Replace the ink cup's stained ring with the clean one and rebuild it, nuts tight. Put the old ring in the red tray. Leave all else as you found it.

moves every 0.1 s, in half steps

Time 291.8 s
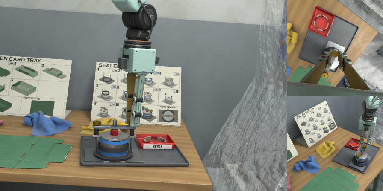C511 R496577553500600500543500410026e433419485

R500500500500580500500
R500500500500582500500
R500500500500580500500
R500500500500578500500
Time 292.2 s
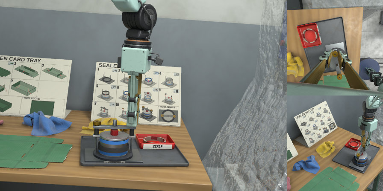C511 R496577553500600500484500401025e433419485

R500500500500580500500
R500500500500580500500
R500500500500580500500
R500500500500580500500
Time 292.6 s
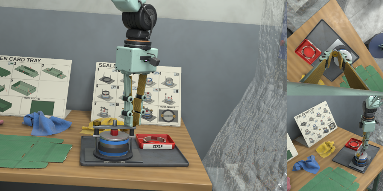C511 R496577553500600500425500434025e433419485

R500500500500580500500
R500500500500580500500
R500500500500578500500
R500500500500578500500
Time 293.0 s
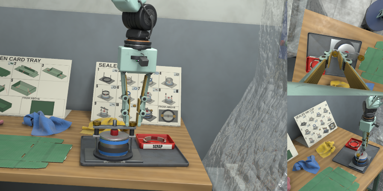C511 R496577553500600500401500490025e433419485

R500500500500580500500
R500500500500580500500
R500500500500580500500
R500500500500580500500
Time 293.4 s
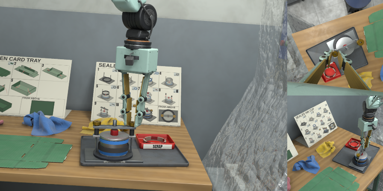C511 R496577553500600500409500542025e433419485

R500500500500580500500
R500500500500580500500
R500500500500580500500
R500502500500580500500
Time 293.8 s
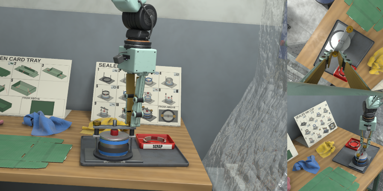C511 R495577553500600500456500590025e433419485

R500502500500582500500
R500502500500582500500
R500502500500580500500
R500502500500580500500
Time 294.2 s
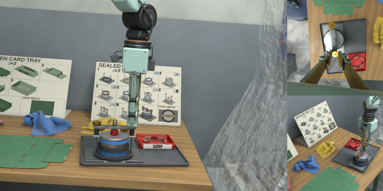C511 R495577553500600500516500599025e433419485

R500502500500582500500
R500502500500580500500
R500500500500580500500
R500500500500580500500
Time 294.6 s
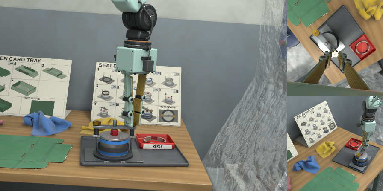C511 R496577553500600500570500572026e433419485

R500500500500578500500
R500500500500572500500
R500500500500558500500
R500500500500542500500
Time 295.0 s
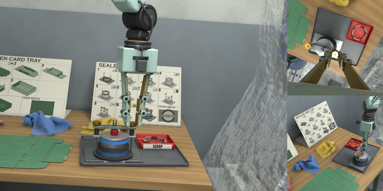C511 R496577553500600500596500528026e433419485

R500500500500526500500
R500500500500512500500
hold
hold
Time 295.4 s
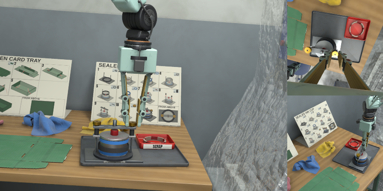C511 R496577553500600500599500516026e433419485

R500500500500502500518
hold
hold
hold
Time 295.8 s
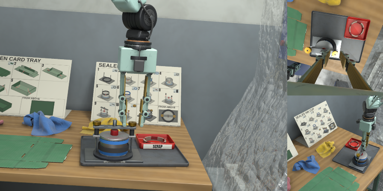C511 R496577553500600500599500516044e433419485

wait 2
R500498500
R500486500
R500468500
R498444498
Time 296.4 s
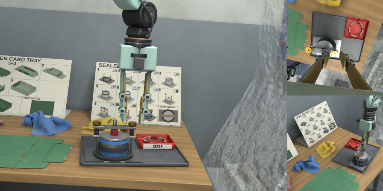C511 R496575553500600500599500516044e432417484

R497424495500498500526
R490416488500488500500
R482420483500474500500
R474428474498452500500
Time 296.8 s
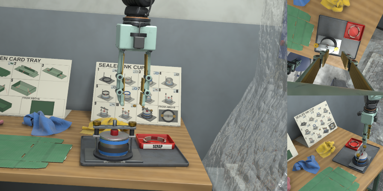C511 R494559551501600501598499522057e426408477

R469436467498434502500
R465440464498428502500
R466446462498432502500
R471458469498446502500
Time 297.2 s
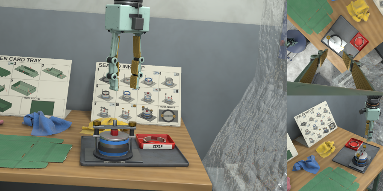C511 R486543543501600501572498570070e417397468

R483474479498464502500
R491490491497482504500
hold
hold
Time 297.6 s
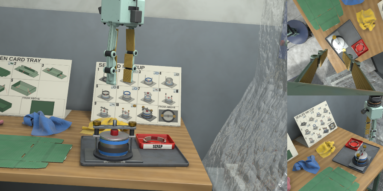C511 R483539540500600501558499581070e414394465

hold
hold
hold
hold
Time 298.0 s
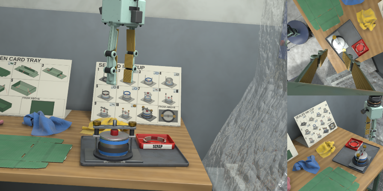C511 R483540540500600501559500581070e415394465

hold
hold
hold
hold
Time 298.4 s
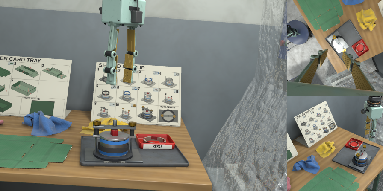C511 R483540540500600501559500581070e415394465

hold
hold
hold
hold
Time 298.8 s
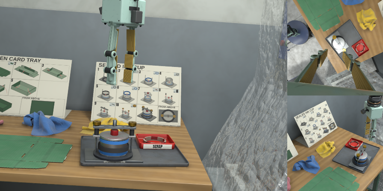C511 R483540540500600501559500581070e415394465

done
